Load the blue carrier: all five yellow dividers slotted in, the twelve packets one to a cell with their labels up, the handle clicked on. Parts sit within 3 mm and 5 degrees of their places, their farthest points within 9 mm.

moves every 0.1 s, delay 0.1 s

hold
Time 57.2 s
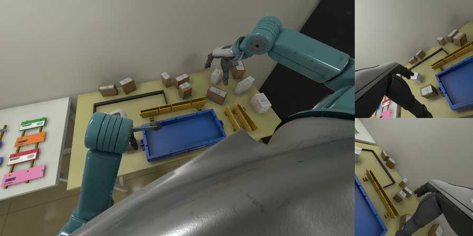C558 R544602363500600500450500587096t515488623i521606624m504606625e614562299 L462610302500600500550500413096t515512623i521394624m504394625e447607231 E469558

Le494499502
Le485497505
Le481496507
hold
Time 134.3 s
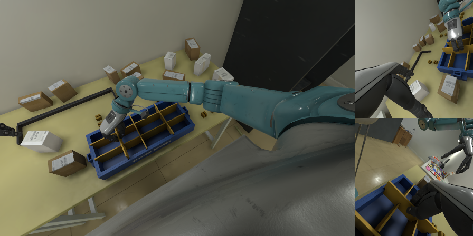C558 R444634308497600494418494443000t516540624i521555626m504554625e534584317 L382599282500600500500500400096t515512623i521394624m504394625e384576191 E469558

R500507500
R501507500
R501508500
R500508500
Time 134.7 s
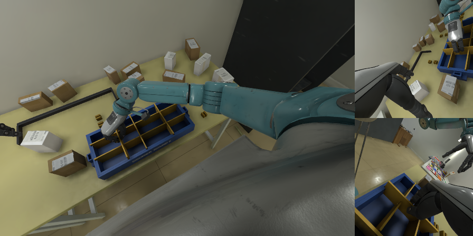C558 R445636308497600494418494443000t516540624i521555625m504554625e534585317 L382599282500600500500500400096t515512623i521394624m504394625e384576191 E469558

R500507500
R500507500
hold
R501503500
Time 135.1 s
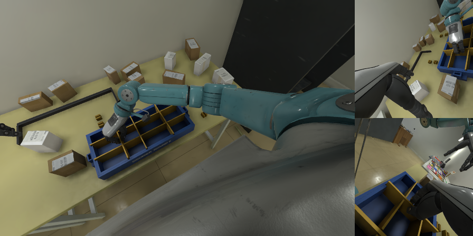C558 R444638308497600494418494443000t516540624i521555625m504554625e534585316 L382599282500600500500500400096t515512623i521394624m504394625e384576191 E469558

hold
hold
R500501500
R500502500
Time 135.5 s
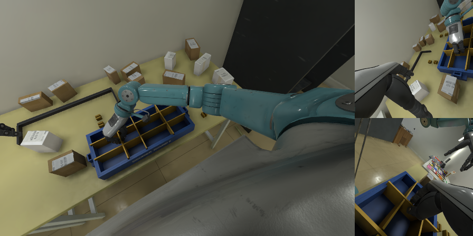C558 R445639308497600494418494443000t516540624i521555626m504554625e534585316 L382599282500600500500500400096t515512623i521394624m504394625e384576191 E469558

R500505500
R500505500
hold
hold
hold
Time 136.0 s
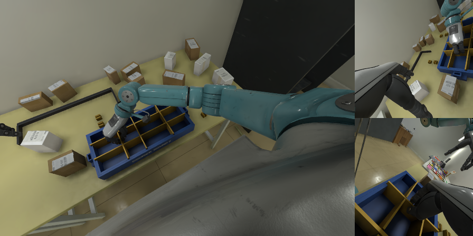C558 R444639308497600494418494443000t516539624i521555626m504554625e534586316 L382599282500600500500500400096t515512623i521394624m504394625e384576191 E469558

Rt501505498i500497499m500498499
R500502500t500501500i500500501m500499500
R500501500t500499500i500501500m500501500
R500500500t500498500i500502500m500502500
R500499500t500498500i500502499m500503500
R500496500t500497500i500503500m500503500
R500485500t500494500i500506500m500506500
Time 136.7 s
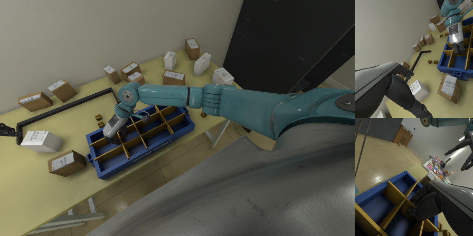C558 R445639308497600494418494443005t516537624i521558626m504557625e534585316 L382599282500600500500500400096t515512623i521394624m504394625e384576191 E469558

R500473500i500505500e503489511
R500463501m500504500
R500460500
R500465500
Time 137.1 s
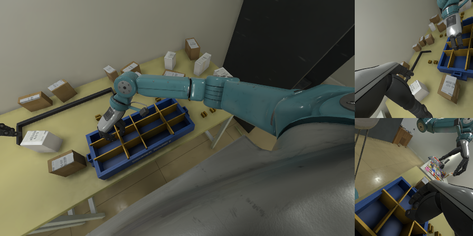C558 R445624308497600494418494443015t516532624i521562626m504562625e535580321 L382599282500600500500500400096t515512623i521394624m504394625e384575191 E469558

R500474500t499499500
R500485500
hold
hold
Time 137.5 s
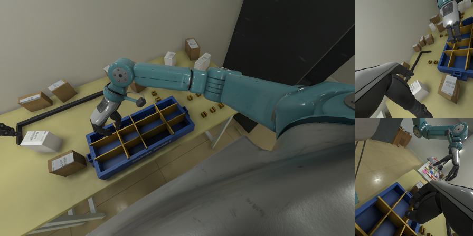C558 R445617308497600494418494443016t515531624i521563626m504562625e535577322 L382599282500600500500500400096t515512623i521394624m504394625e384575191 E469558

hold
B504498504
B514492516
B527485532
B539479545
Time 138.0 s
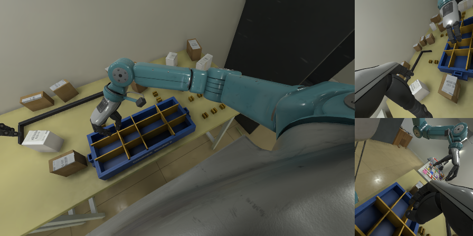C558 R445617308497600494418494443016t515531624i521563626m504562625e533577326 L382599282500600501500501400096t515512623i521394624m504394625e385576192 E469558

B544476550
B543477548
B535481540
B522488526
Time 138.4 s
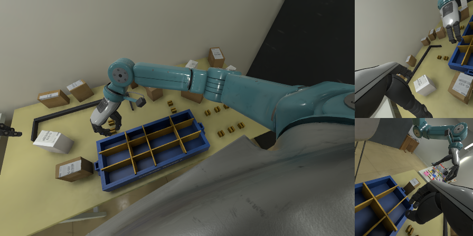C558 R445617308497600494418494443016t515531624i521563626m504562625e533577324 L382599282500600500500500400096t515512623i521394624m504394625e385575191 E469558

B508496510
hold
hold
hold
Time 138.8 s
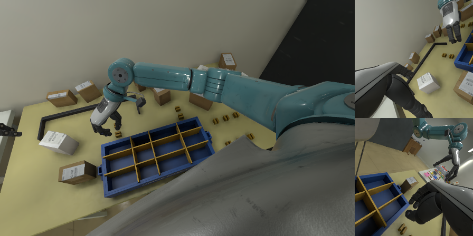C558 R445617308497600494418494443016t515531624i521563626m504562625e535577323 L382599282500600500500500400096t515512623i521394624m504394625e384576191 E469558

hold
hold
hold
R505501515500507500500t500496500i500504500m500504500
